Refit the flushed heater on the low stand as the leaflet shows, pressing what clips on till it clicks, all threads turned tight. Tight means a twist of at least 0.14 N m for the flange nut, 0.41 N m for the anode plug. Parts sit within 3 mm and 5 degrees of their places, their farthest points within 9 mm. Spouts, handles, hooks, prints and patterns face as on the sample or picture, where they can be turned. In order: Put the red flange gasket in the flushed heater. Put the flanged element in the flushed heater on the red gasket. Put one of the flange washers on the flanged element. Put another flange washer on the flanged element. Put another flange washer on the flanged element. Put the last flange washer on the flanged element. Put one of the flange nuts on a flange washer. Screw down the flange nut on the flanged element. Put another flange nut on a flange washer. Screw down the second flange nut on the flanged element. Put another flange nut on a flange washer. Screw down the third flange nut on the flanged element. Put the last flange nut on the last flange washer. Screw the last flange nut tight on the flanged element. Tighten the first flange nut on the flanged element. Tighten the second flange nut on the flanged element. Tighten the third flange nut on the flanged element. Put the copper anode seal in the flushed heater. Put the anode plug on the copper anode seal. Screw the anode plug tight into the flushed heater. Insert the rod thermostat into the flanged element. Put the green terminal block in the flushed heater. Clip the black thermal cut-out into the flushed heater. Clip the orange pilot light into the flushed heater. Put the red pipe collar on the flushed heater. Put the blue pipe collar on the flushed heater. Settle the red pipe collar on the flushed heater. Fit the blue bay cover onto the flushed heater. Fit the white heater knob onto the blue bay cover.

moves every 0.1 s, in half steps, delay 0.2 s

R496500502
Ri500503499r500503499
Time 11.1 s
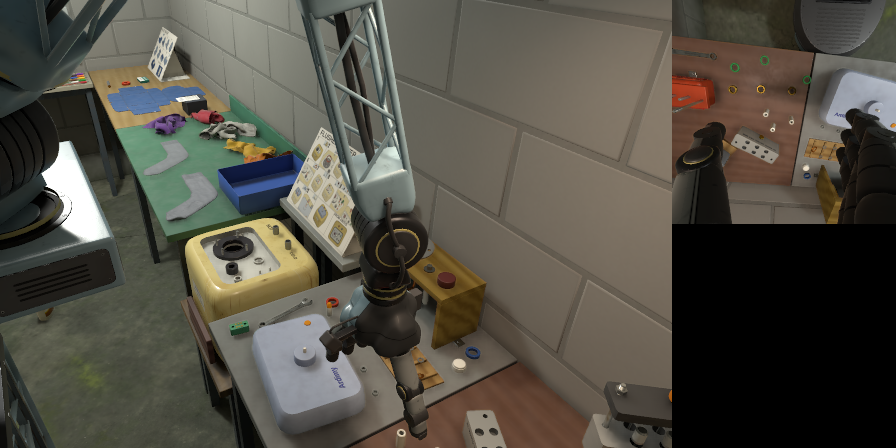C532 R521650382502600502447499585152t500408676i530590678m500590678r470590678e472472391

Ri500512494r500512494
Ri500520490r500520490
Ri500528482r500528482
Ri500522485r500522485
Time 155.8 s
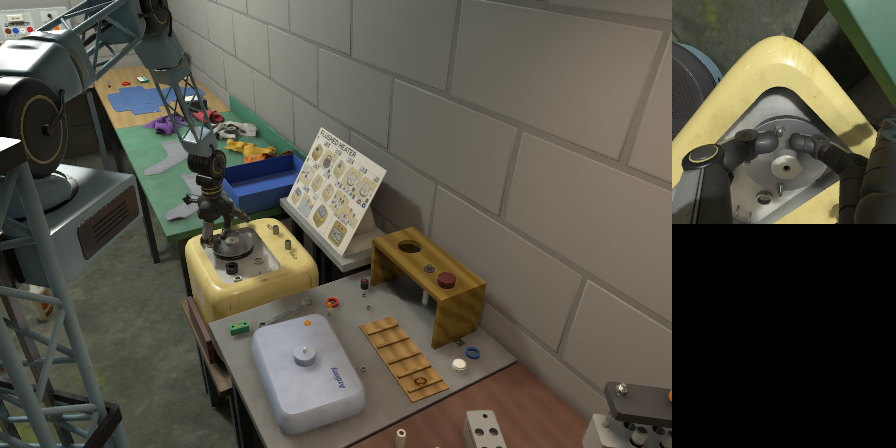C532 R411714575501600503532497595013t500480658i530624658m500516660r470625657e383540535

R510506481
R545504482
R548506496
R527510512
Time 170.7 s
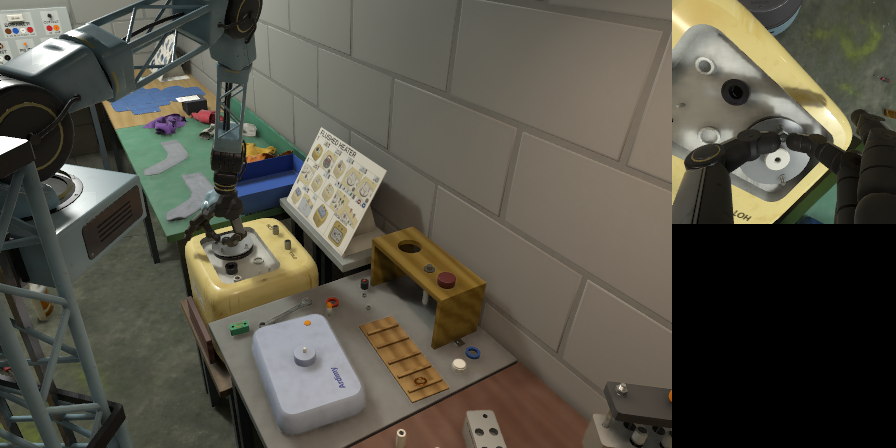C532 R417706562483598498408485537006t500484658i530596676m500513660r470603673e433534520

R498524501499500498500
R498520501
R496516500t500503499m500496498r500504498
Rt500501499m500499499r500501499
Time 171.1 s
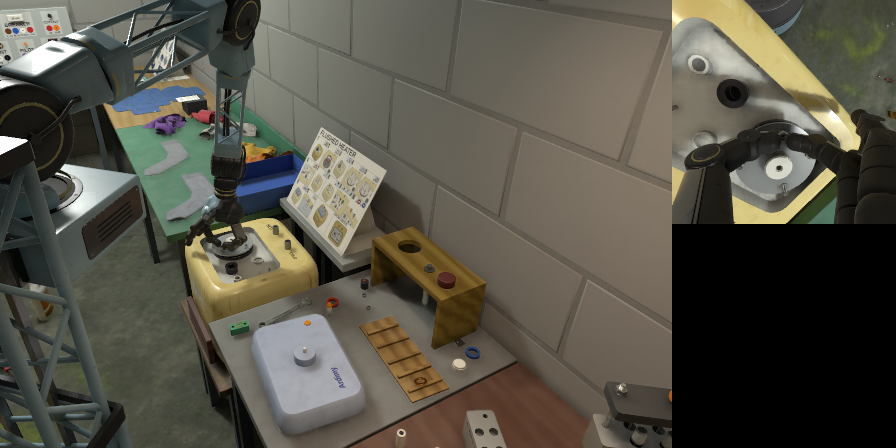C532 R417710562484599497408486537006t500484658i530596676m500513660r470603673e431538522

R496506502t500499500m500501500r500499500
Rr500499501
Rt500498500m500502500r500496502
Rt500497500i500507497m500503500r500502499
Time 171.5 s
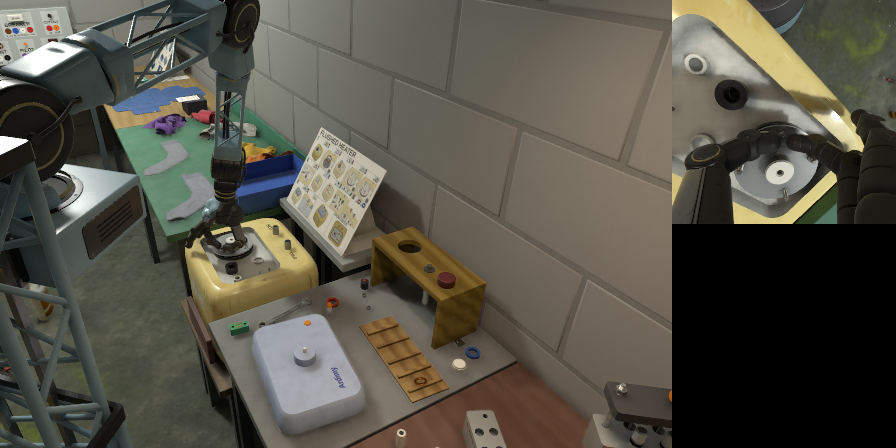C532 R417712562484599497408486537006t500484657i530596676m500513660r470604673e431539522

Rt500498500i500518490m500503500r500513491
Ri500520488r500519487
Ri500517488r500516488
Ri500513490r500510492
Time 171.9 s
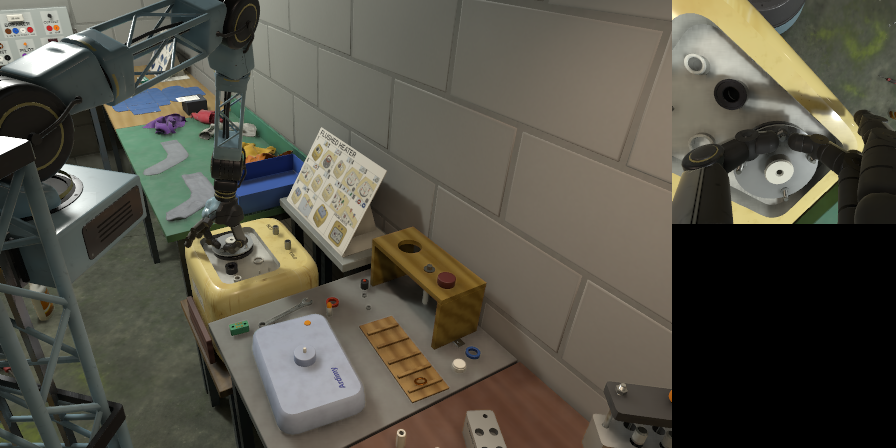C532 R417712562484599497408486537011t500481658i530602673m500515660r470605672e431539522

Ri500509493r500506495
Rr500504496
Ri500503498
R497506499499500498500r500501499
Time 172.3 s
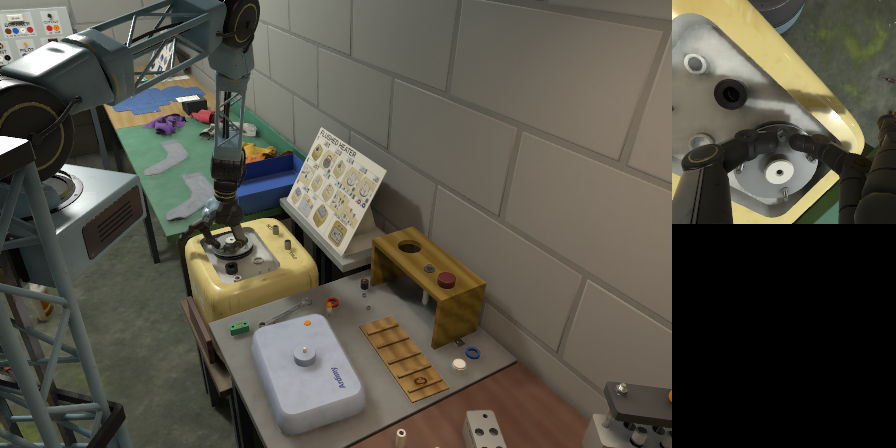C532 R417712562484599497408486537012t500481657i530621659m500516660r470622659e431539522

R497510499502500492500i500501499
R496512497505500484500r500503497
R495512498506500481500r500504496
R492510498505500484500i500503498
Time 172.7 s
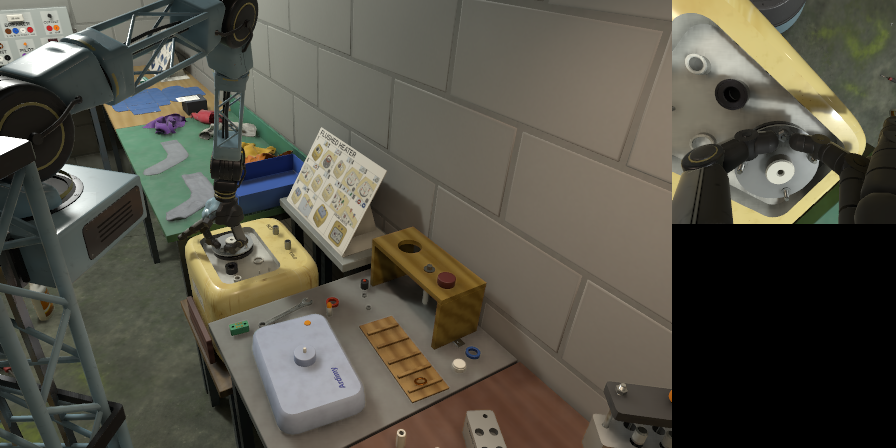C532 R417712562486599498408488537012t500481657i530625657m500516660r470621660e428538523

R486508492
R480506481500500496500i500502498
R495506478
R510506485
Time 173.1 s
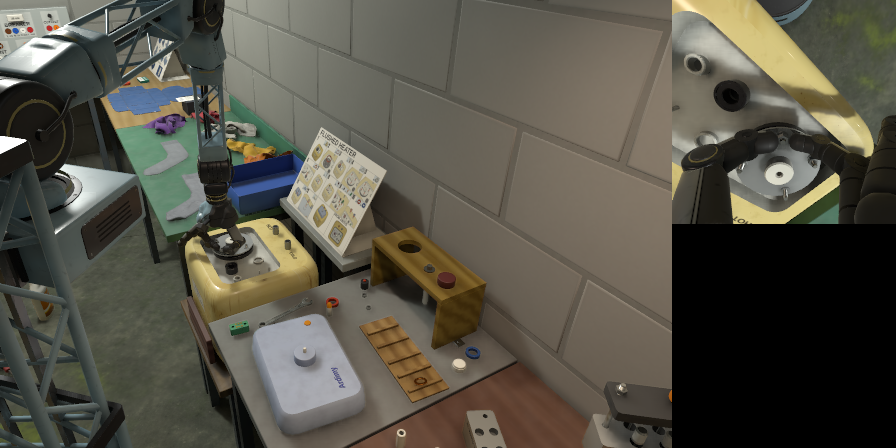C532 R416713561496600502407496536012t500481658i530624658m500516660r470621660e412535529

R524506514
R521504543
R502506549
R485508531
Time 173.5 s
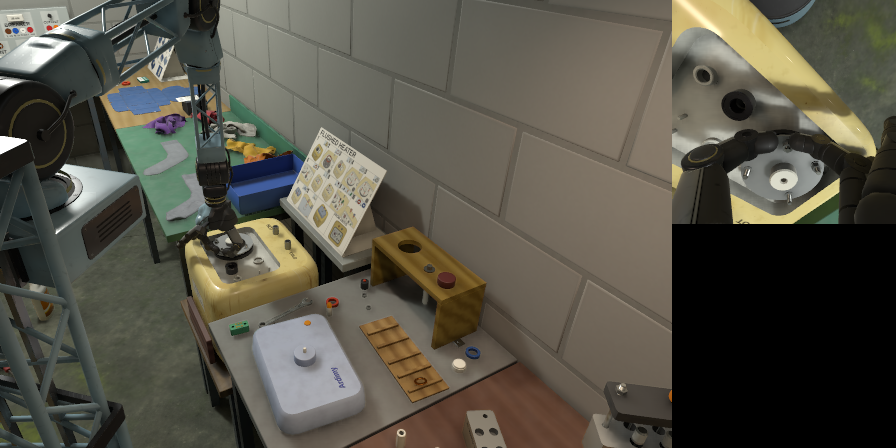C532 R417713559497600502407496537013t500481658i530625657m500517660r470621660e411534529

R471506489
R473504455
R492504452
R509506470t500502500
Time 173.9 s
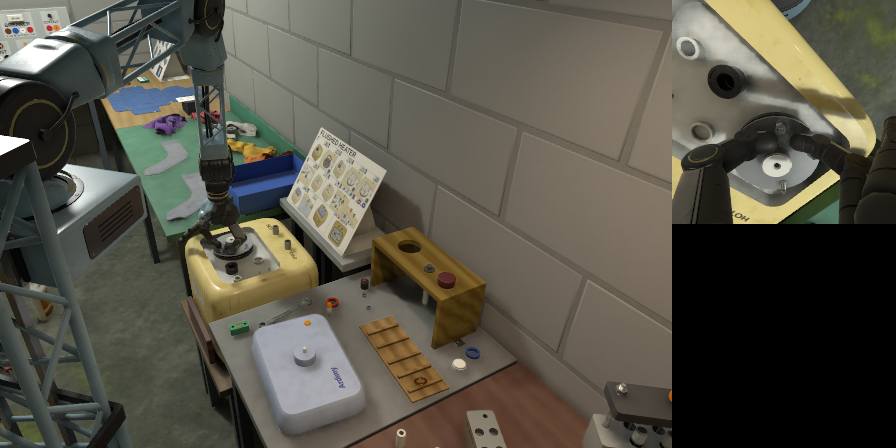C532 R416713564497600501407496537013t500481658i530625657m500517660r470621660e411536529

R523506513t500501500
R521508546
R503508551
R487508530m500497499
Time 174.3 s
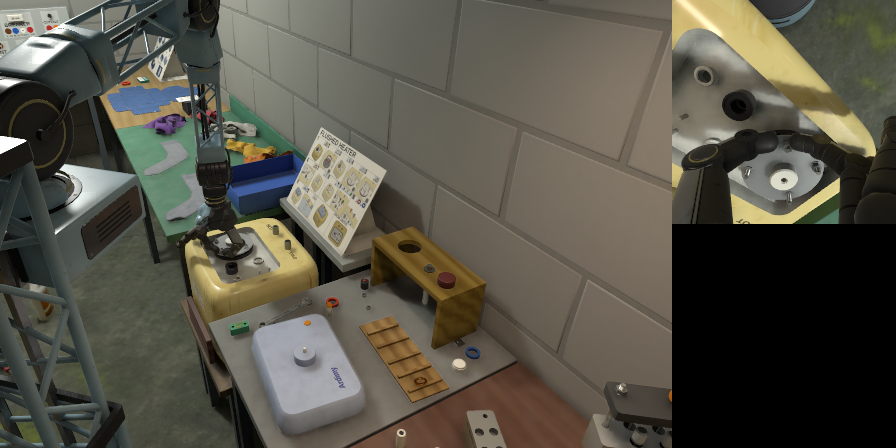C532 R417713559497600502407496536014t500481658i530625657m500518661r470621660e411534529

R471506489
R470504455
R490504453
R507508471
